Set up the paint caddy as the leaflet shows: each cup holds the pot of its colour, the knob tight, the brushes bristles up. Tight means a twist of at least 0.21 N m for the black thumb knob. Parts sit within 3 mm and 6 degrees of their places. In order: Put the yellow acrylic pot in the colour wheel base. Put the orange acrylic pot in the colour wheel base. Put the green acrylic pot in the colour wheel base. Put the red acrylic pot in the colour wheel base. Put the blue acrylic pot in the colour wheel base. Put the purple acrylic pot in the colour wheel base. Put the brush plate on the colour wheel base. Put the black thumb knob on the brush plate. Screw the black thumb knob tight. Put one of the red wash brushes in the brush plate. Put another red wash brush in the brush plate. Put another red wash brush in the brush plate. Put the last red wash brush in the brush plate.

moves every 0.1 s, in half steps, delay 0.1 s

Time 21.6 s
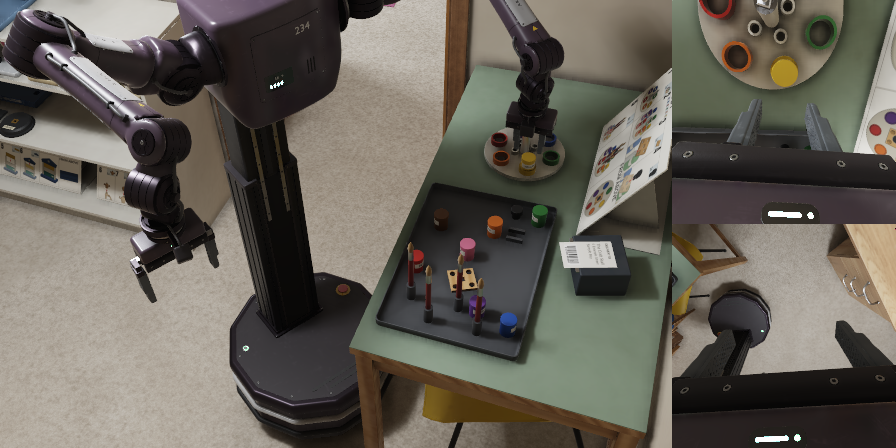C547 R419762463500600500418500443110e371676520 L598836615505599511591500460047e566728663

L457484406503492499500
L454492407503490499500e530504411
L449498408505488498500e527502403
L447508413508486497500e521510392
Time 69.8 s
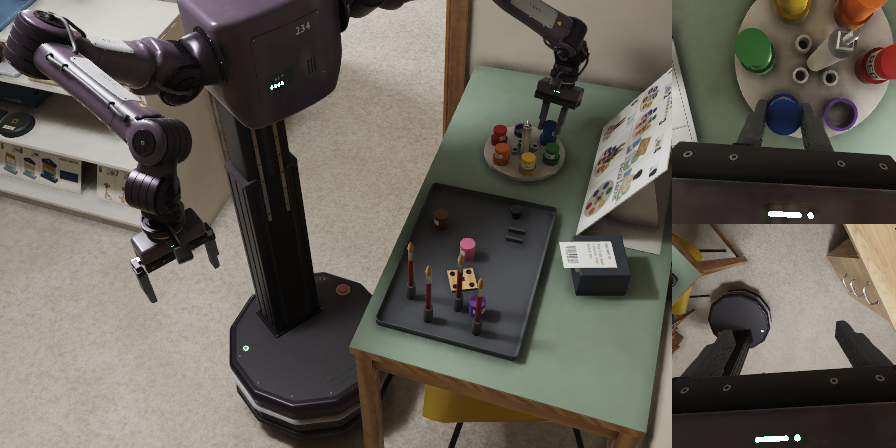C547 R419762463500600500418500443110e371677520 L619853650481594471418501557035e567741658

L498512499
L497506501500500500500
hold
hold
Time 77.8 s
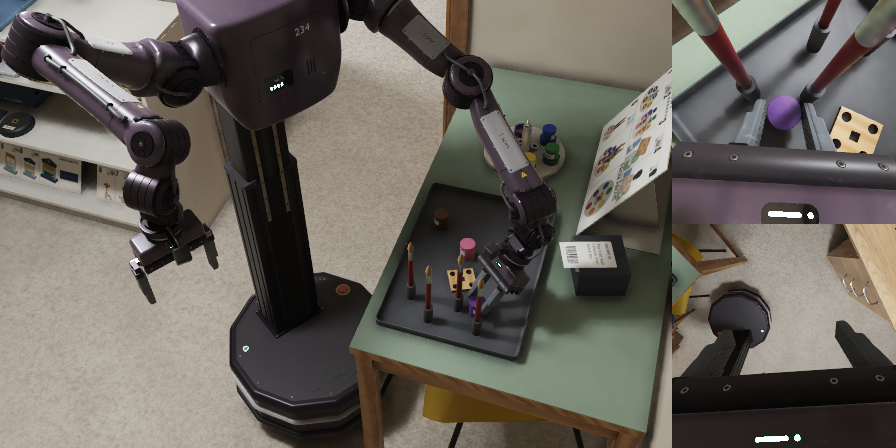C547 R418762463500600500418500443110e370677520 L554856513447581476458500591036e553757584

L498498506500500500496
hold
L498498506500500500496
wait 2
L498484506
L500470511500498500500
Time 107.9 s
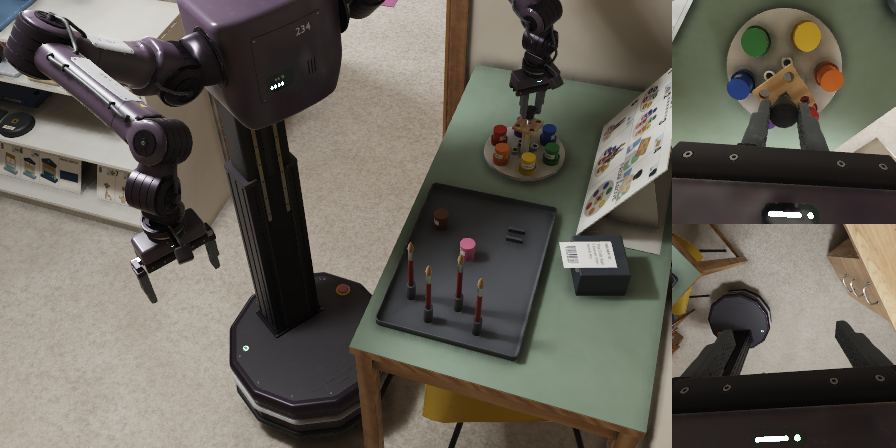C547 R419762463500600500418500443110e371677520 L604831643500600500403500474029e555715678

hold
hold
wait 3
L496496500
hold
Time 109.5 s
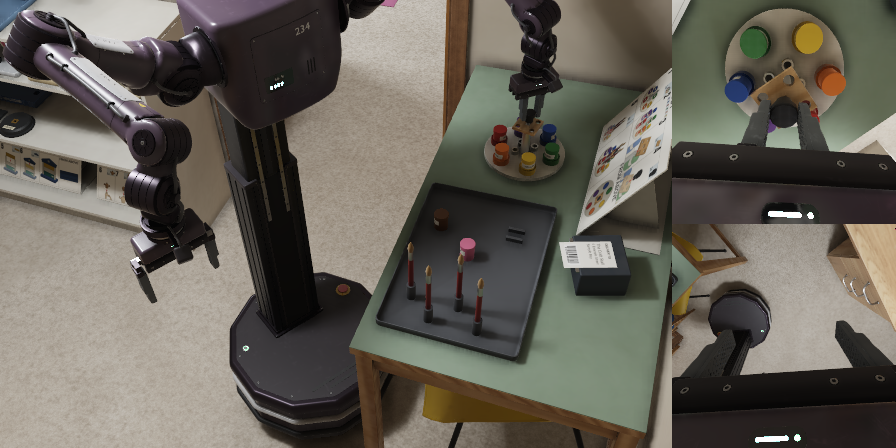C547 R419762463500600500418500443110e371677520 L603833643500600499404500473029e556716677

L497516503
hold
hold
L496516505
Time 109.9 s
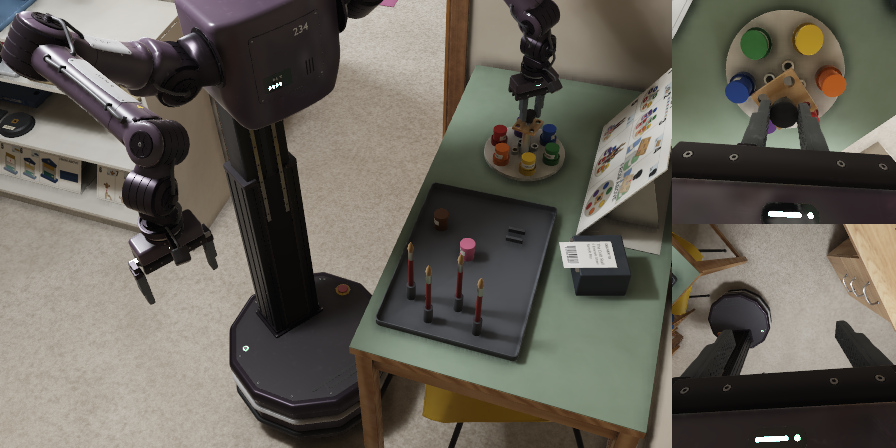C547 R418762463500600500418500443110e371677520 L604833642501600499404501473029e556717677

hold
L496512505
L497490501
L498478499
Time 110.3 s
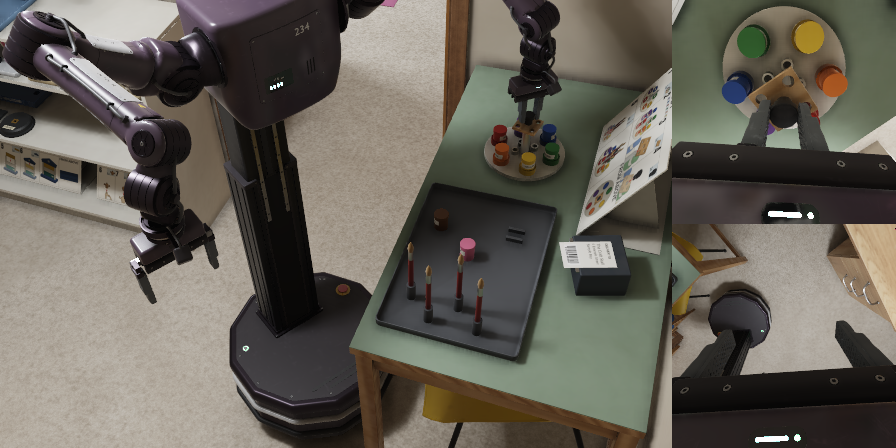C547 R419762463500600500418500443110e371677520 L603835643500600500404500473029e557717677

L498470499
L498466499
L494472500
L493492501
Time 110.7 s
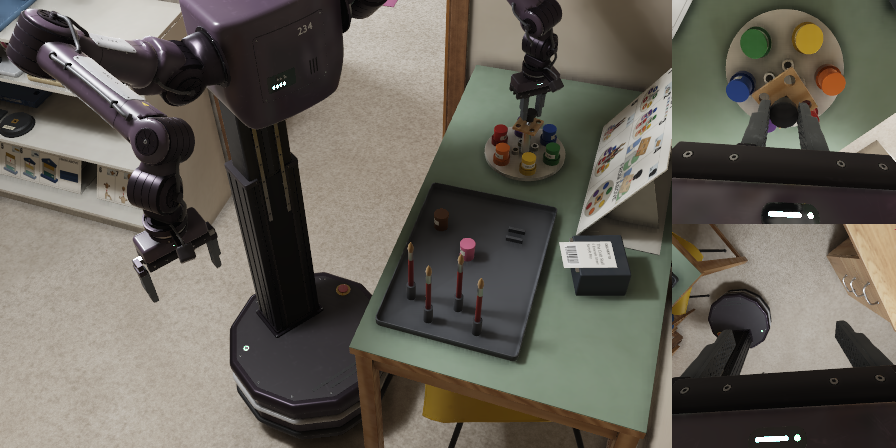C547 R419762463500600500418500443110e371677520 L604832643501600499404500473029e555715678

hold
hold
hold
hold
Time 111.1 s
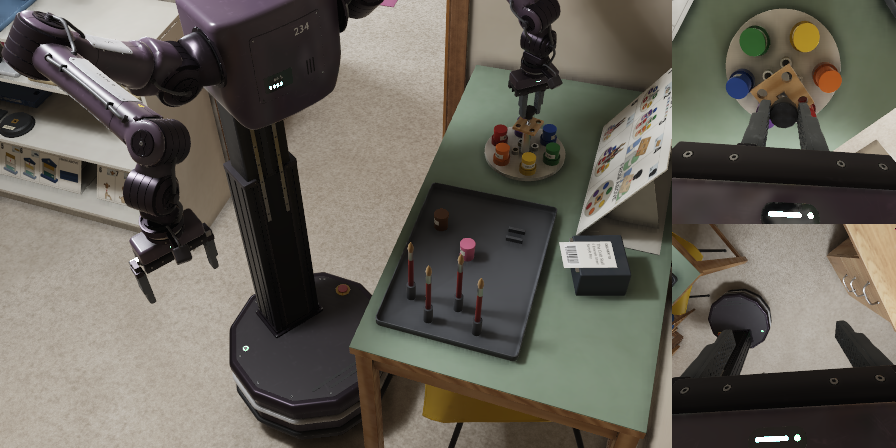C547 R419762463500600500418500443110e371677520 L603831643500600499404500473029e555715678

L495498502
L495498502
hold
hold
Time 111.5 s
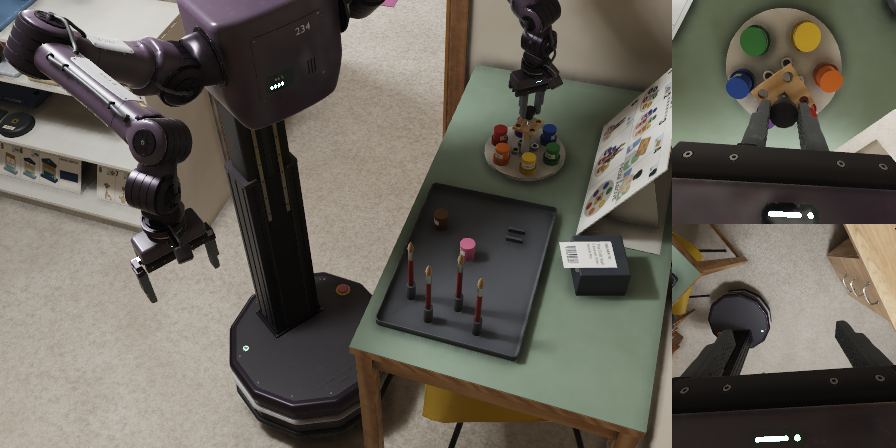C547 R419762463500600500418500443110e371677520 L603831643500600499404500473029e555715678

hold
L499504502
L499510502500502500500
L499510502
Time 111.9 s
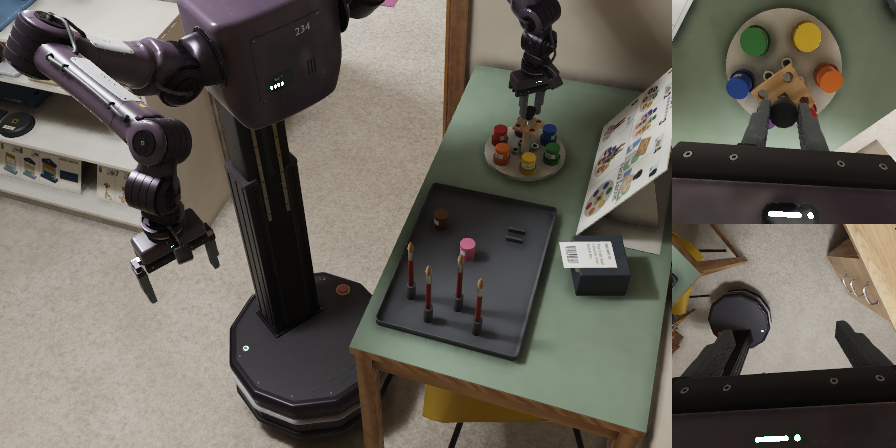C547 R419762463500600500418500443110e371677520 L603832643500600499404500473029e555715678

L497508501
L497508501
L497510501
L497510501
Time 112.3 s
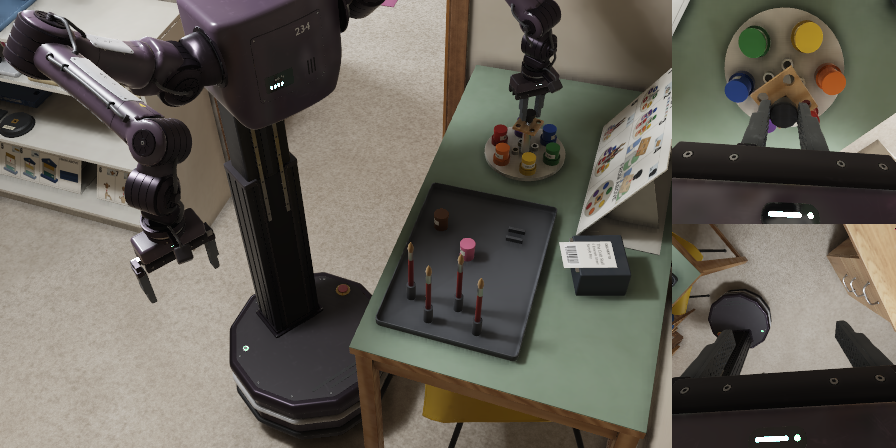C547 R419762463500600500418500443110e371677520 L604834643500600499404500474029e556716677

L497508501
hold
hold
hold
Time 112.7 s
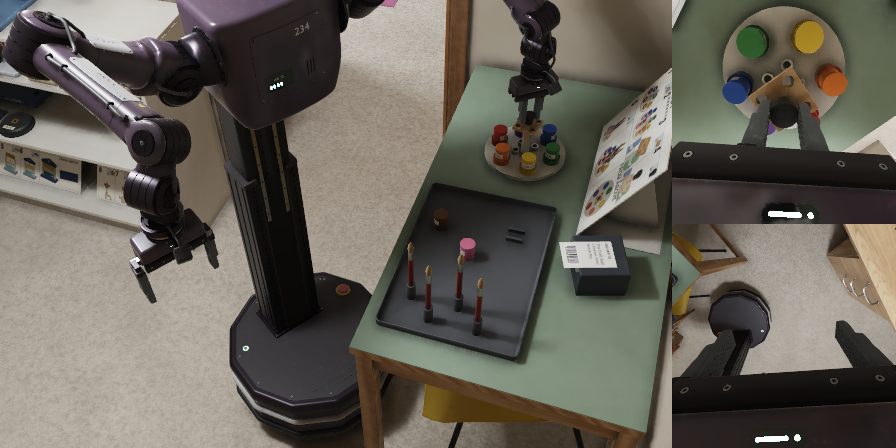C547 R418762463500600500418500443110e371677520 L603835643500600500404500474029e557717676

L499502502500544500500
L499502502500588500500
L499502502500602500500
L499502502500602500500
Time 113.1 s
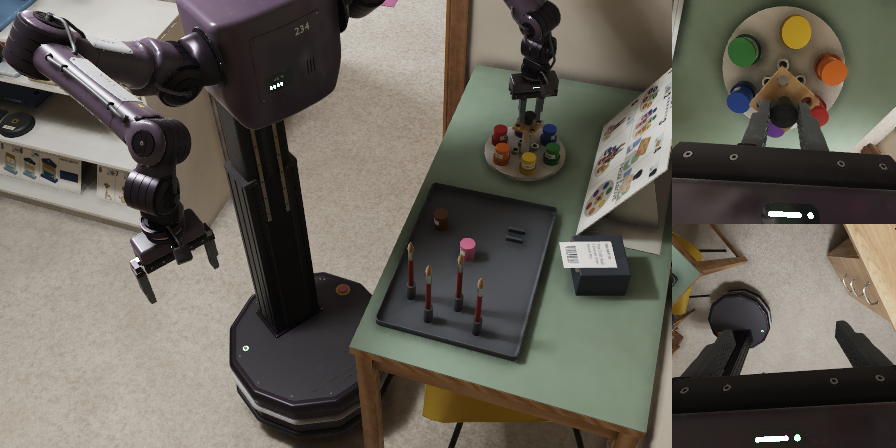C547 R418762463500600500418500443110e371677520 L603835643500600499400500506029e557717676

L499502502500604500500e503504497
L499502502500604500500
L499502502500604500500
L499502502500604500500
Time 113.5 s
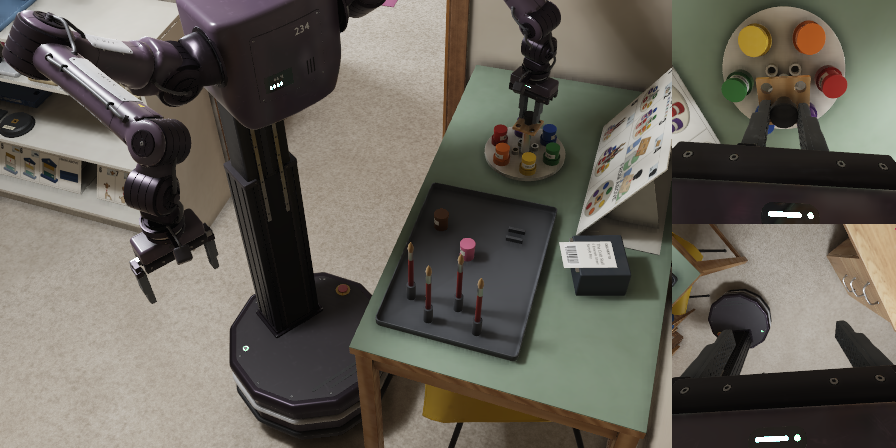C547 R418762463500600500418500443110e371677520 L603835643500600500433500574029e558716675

L499502502500604500500
L499502502500604500500
L499500502500604500500
L499500502500604500500
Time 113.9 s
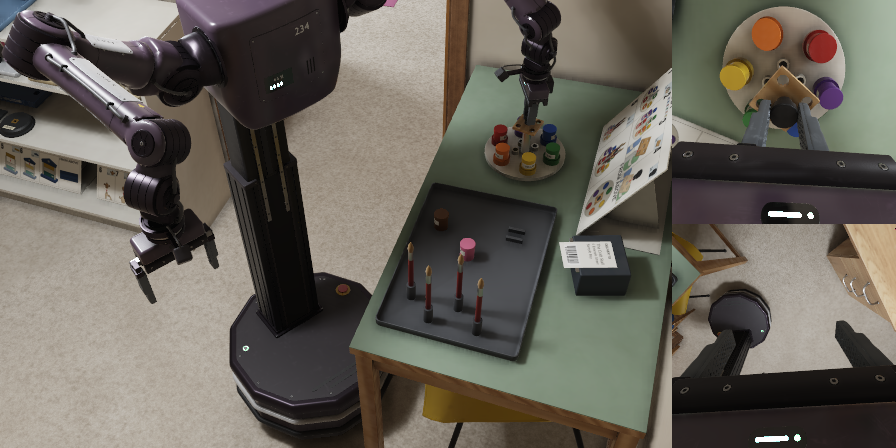C547 R418762463500600500418500443110e371677520 L603835643499600500505500600029e558715674

L499500502500604500500e499500502
L498500504500604500500
L498500504500602500500
L498500504500602500500
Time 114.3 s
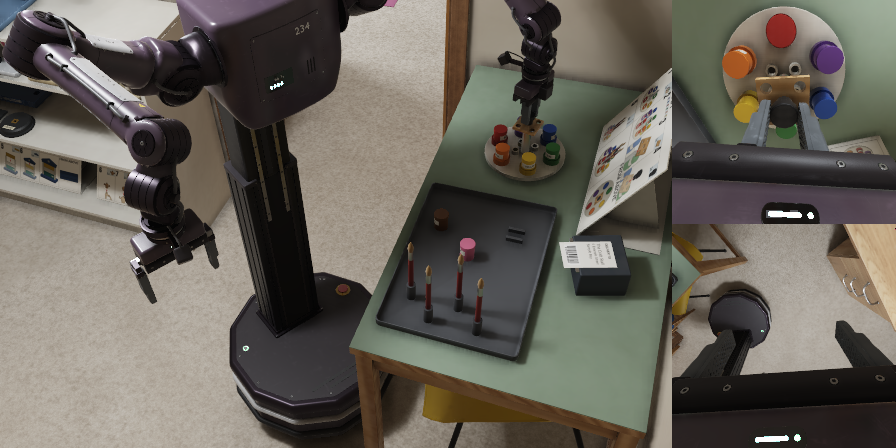C547 R419762463500600500418500443110e371676520 L603835643499600500575500566029e558715674

L499500502500602500500
L499500502500602500500
L499500502500602500500
L498500504500596500500
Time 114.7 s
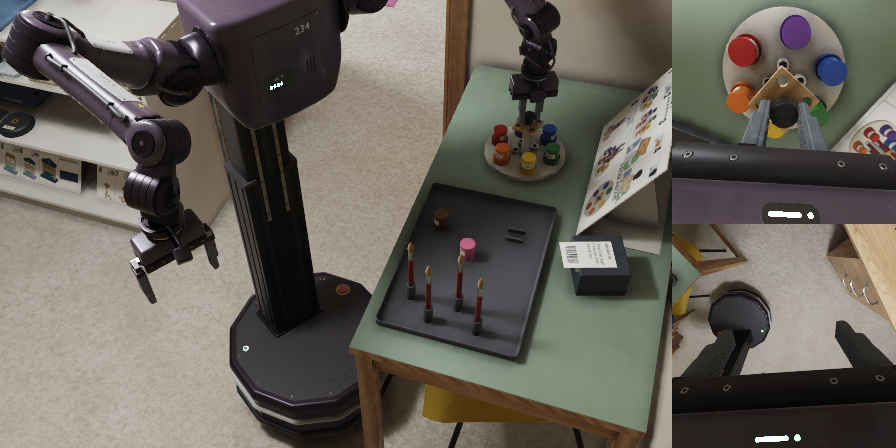C547 R419762463500600500418500443110e371677520 L603835643500600501600500494029e559713673

L498500504500560500500
hold
hold
L498500504500500500500
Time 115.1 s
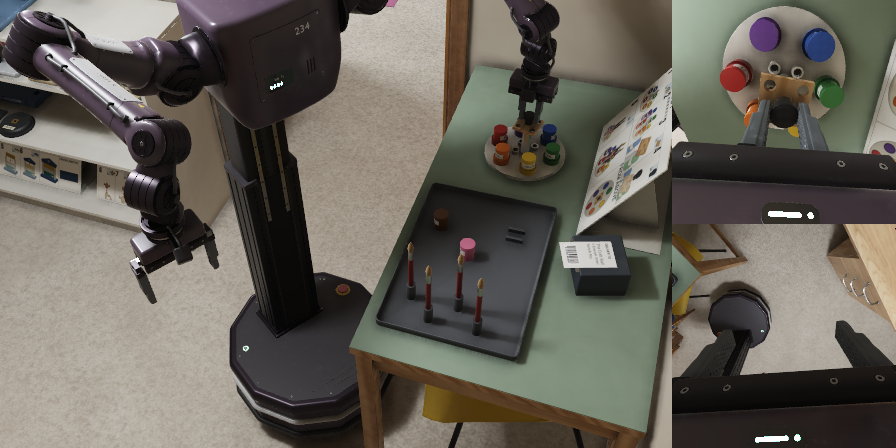C547 R419762463500600500418500443110e371677520 L603835643500600500587500451029e559712672

hold
L498500504500500500510
L498500504500500500509
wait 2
L498498499500492500500
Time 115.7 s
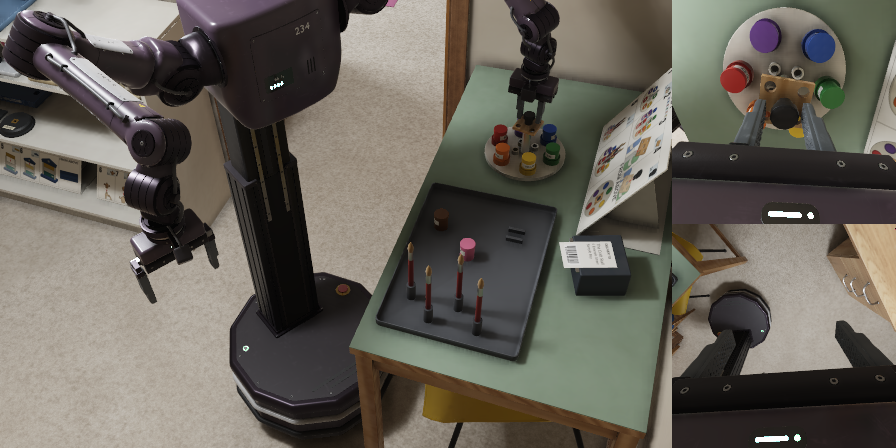C547 R419762463500600500418500443110e371677520 L604836643500600500587500450039e559712672

L496498498500454500500
L496498498500416500500
L498498499500398500500e497514507
L497498501500394500500
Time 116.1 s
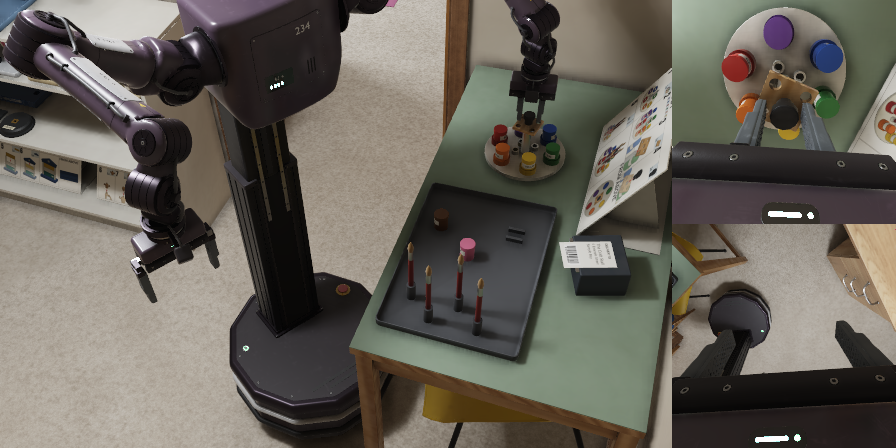C547 R419762463500600500418500443110e371677520 L603836643500600501598500482038e559713673

L497498501500394500500
L497498501500394500500
L498498499501396498500
L497498501501396498500
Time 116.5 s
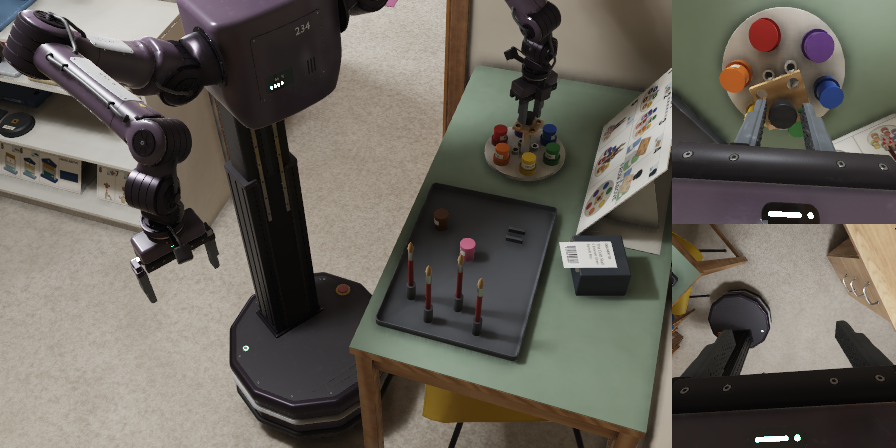C547 R419762463500600500418500443110e371677520 L604836643499600500581501559038e558715674

L496498500500394500500
L497500501500394500500
L498500499500394500500
L497498501500394500500
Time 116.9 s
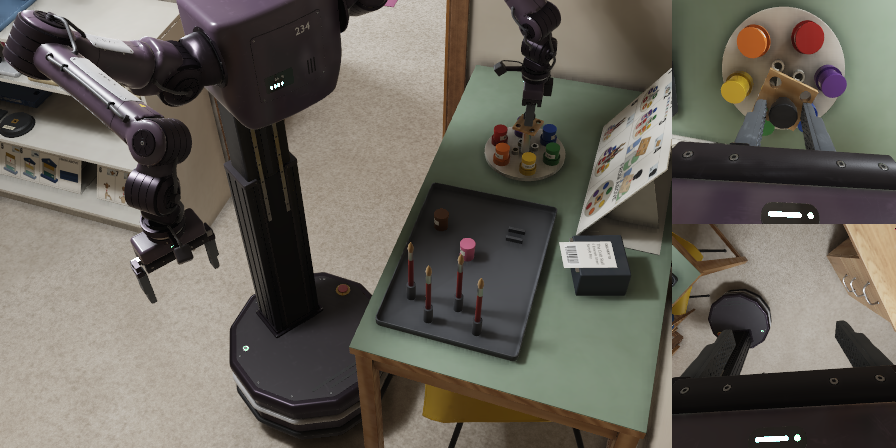C547 R419762463500600500418500443110e371677520 L603836643500600500514500599038e558715674

L497498501501394498500
L497498501501394498500
L497498501500394500500e498512506
L497498501500396500500
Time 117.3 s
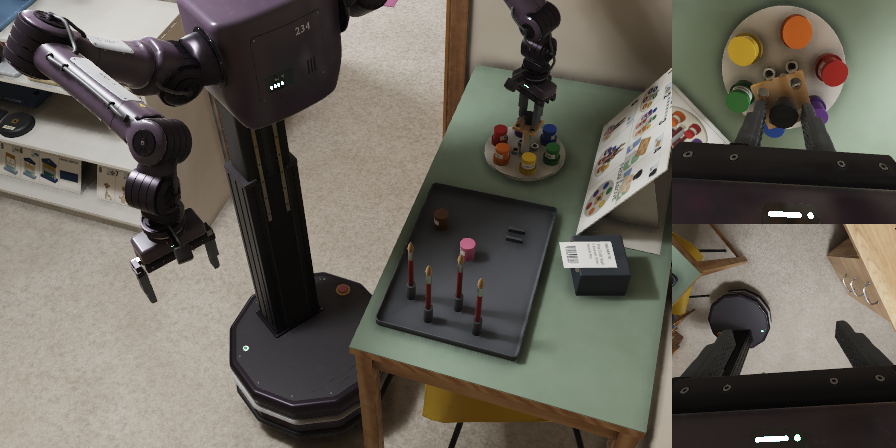C547 R419762463500600500418500443110e371677520 L603836643500600500437500578038e558716675

L498498499500396500500
L497498501500394500500
L497498501500394500500
L497498501500394500500
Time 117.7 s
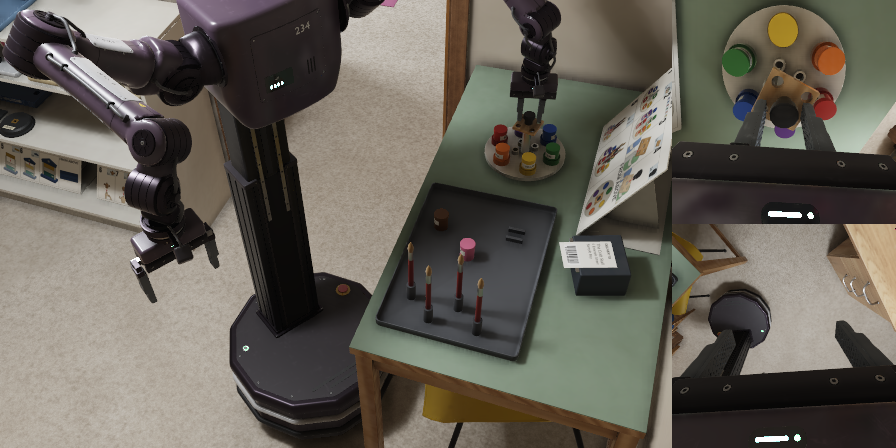C547 R419762463500600500418500443110e371676520 L604836643500600500400500509038e557717676

L497498501500394500500
L497498501500394500500
L497498501500394500500
L497498501500394500500
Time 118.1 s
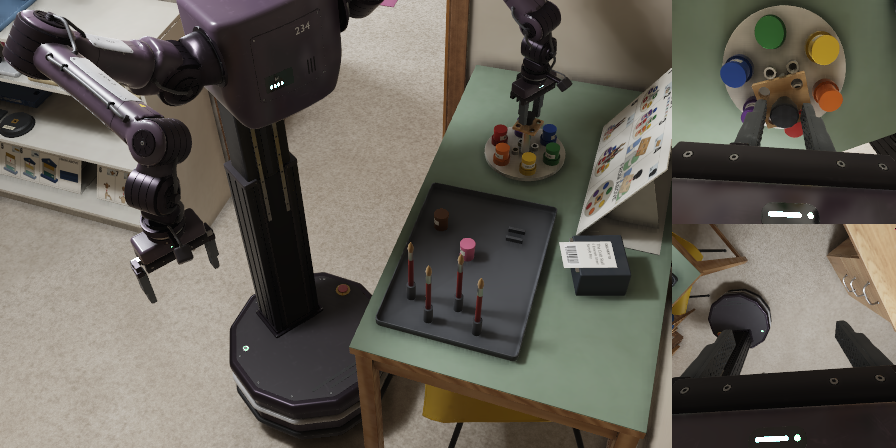C547 R419762463500600500418500443110e371676520 L603836643500600500419500442038e557718676

L497498501500394500500
L497498501500394500500e498512504
L497498501501396498500
L498498499501402498500
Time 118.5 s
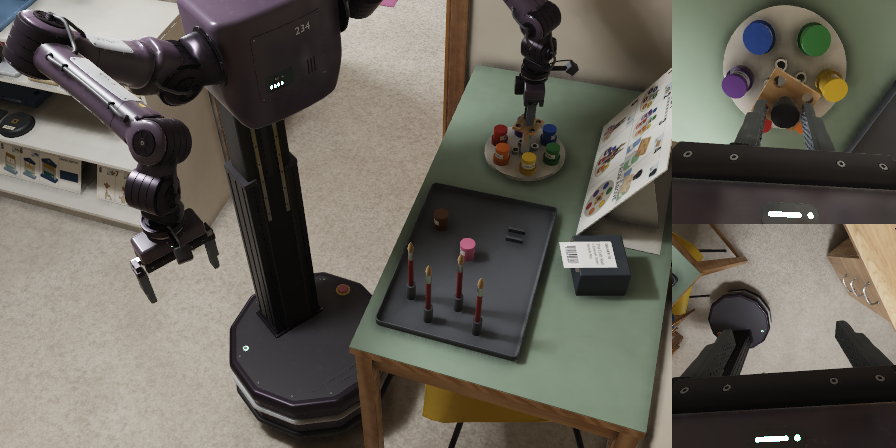C547 R419762463500600500418500443110e371676520 L603836643500600500497500400038e556719677

L497500501500440500500
L497498501500480500500
L497498501
L497498501500500500495
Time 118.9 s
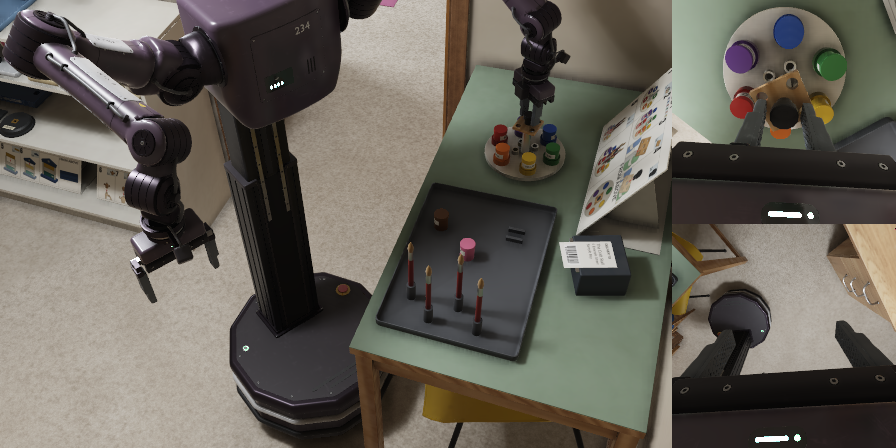C547 R419762463500600500418500443110e371676520 L603836643500600501542500409038e556719677

hold
hold
hold
L497498501500500500495
hold
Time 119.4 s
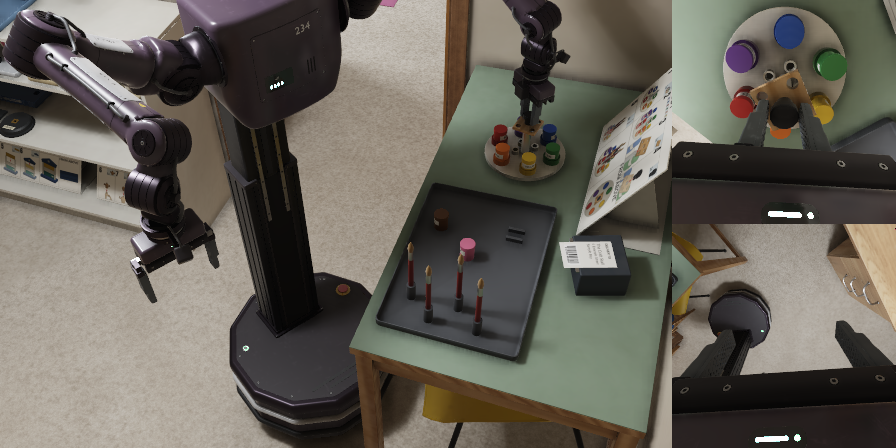C547 R419762463500600500418500443110e371676520 L603836643500600501543500409033e556719677

L497498501500500500495
hold
L497498501500508500495
L497498501500544500500
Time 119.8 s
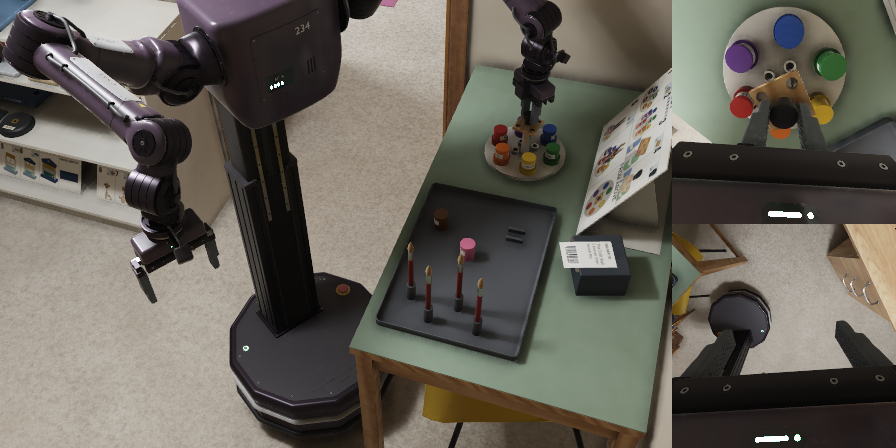C547 R419762463500600500418500443110e371676520 L603836643500600501542500409029e556719677

L497498501500584500500
L497498501500602500500
L497498501500606500500
L497498501500606500500
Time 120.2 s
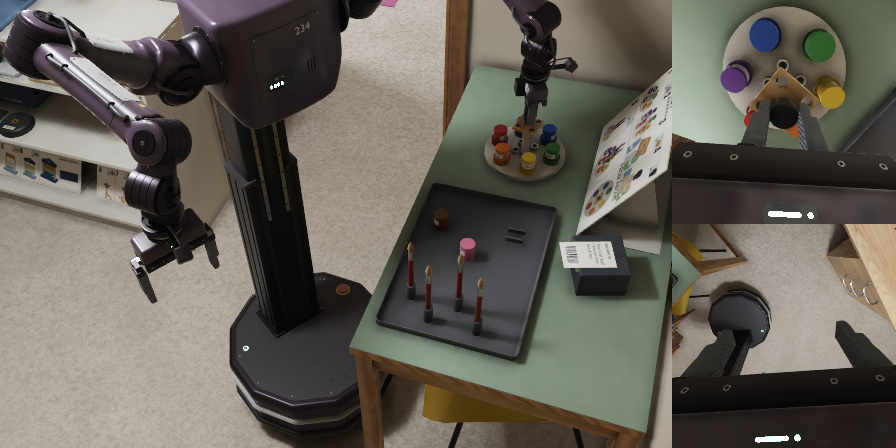C547 R419762463500600500418500443110e371676520 L604836643500600500490500400029e557719677

L497498503500606500500
L497500503500606500500
L497500503500606500500e503506497
L498500504500606500500
